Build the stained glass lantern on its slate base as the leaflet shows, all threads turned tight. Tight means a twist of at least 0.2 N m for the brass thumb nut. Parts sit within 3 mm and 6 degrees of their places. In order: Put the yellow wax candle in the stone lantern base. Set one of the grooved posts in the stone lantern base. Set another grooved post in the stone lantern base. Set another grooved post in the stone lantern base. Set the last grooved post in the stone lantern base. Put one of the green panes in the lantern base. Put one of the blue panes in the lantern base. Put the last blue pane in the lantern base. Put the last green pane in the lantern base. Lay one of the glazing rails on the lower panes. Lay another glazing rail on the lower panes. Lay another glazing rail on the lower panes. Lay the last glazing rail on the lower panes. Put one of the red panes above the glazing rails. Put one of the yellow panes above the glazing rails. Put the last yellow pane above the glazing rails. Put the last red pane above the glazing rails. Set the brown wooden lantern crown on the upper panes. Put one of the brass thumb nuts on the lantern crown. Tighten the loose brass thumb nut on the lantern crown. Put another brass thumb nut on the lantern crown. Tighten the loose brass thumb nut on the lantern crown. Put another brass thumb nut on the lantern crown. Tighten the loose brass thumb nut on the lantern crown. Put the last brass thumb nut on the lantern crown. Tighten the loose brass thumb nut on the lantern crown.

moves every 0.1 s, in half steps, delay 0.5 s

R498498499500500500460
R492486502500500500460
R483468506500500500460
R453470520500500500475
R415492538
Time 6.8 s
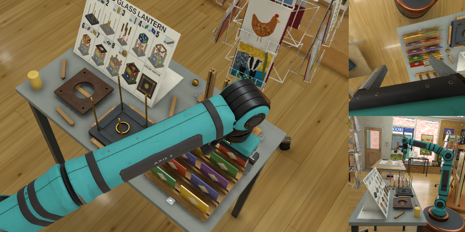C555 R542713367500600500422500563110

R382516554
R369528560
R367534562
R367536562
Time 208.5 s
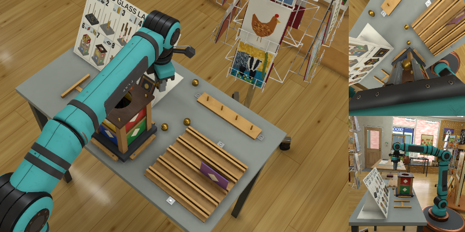C555 R494730437501600501545500410025

hold
hold
R500504498
R500508498
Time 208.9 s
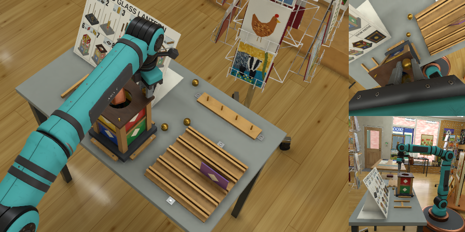C555 R488734434500600500558500418025

R500512498
R500510498
R500510498
R500510498
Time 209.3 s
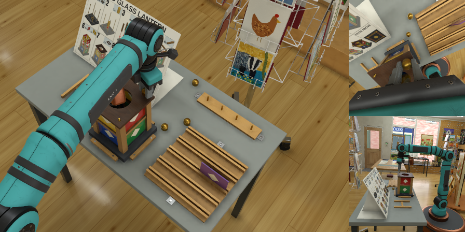C555 R488734434500600500558500418025

R498508499
hold
hold
R500502498500546500500
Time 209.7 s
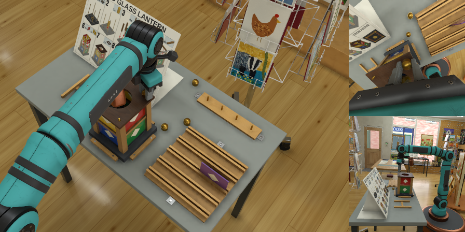C555 R488737434500600500558500418025

R500502498500590500500
R500502498500624500500
R500502498500628502500
R500500498500630502500
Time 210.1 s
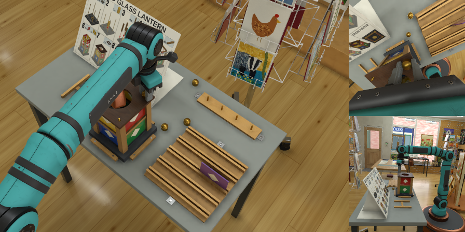C555 R488737434500600500558500418025

R500500498502630500500
R500500498500630500500
R500500498500630500500
R500500498500628500500
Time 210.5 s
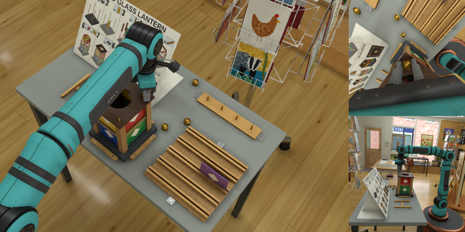C555 R488737434500600500496500400025

R500500498501628498500
R500500498501630498500
R500500498502630500500
R500498498500630500500
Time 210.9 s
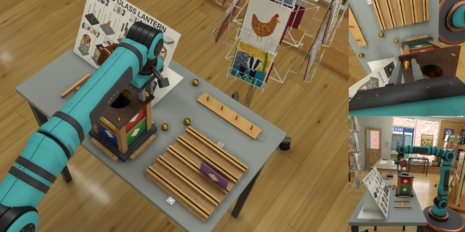C555 R488737434500600500424499435025

R500498498500628500500
R500498498500628500500
R500498498500628498500
R500498498500628498500
